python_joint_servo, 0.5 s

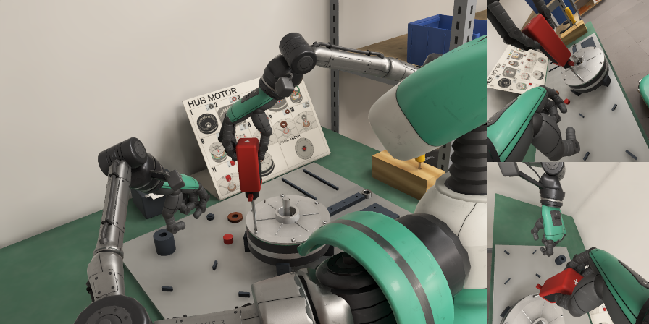R joints 112 20 -74 94 86 -76 29, 473 91 303, 2 0 -100, 66 75 1, 36, tips 18 22 124, 21 72 126, 4 72 125, -13 69 121, -28 83 110. L joints 84 67 -60 100 111 -79 -39, 485 236 191, -1 0 -100, -31 95 0, 16, tips 17 -25 106, 17 -69 108, 6 -44 74, -10 -40 66, -21 -39 60. Torso joints 238. Base. Camera -270 554 742, 76 -46 -46, -56 -83 -9
right.servo_j([1.951, 0.340, -1.298, 1.636, 1.505, -1.333, 0.506])
right.gripper.move(0.036)
right.move_thumb(0.018, 0.022, 0.124)
right.move_index(0.021, 0.072, 0.126)
right.move_middle(0.004, 0.072, 0.125)
right.move_ring(-0.013, 0.069, 0.121)
right.move_little(-0.028, 0.083, 0.110)
left.servo_j([1.460, 1.165, -1.044, 1.748, 1.942, -1.384, -0.680])
left.gripper.move(0.016)
left.move_thumb(0.017, -0.025, 0.106)
left.move_index(0.017, -0.069, 0.108)
left.move_middle(0.006, -0.044, 0.074)
left.move_ring(-0.010, -0.040, 0.066)
left.move_little(-0.021, -0.039, 0.060)
torso.move(0.238)
base.move(0.000, 0.000, 0.000)

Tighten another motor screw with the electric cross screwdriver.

right.servo_j([1.881, 0.337, -1.229, 1.560, 1.644, -1.316, 0.122])
right.gripper.move(0.019)
right.move_thumb(0.027, 0.063, 0.106)
right.move_index(0.020, 0.047, 0.117)
right.move_middle(0.004, 0.059, 0.121)
right.move_ring(-0.012, 0.065, 0.120)
right.move_little(-0.028, 0.082, 0.110)
left.servo_j([1.456, 1.166, -1.046, 1.749, 1.941, -1.381, -0.681])
torso.move(0.239)
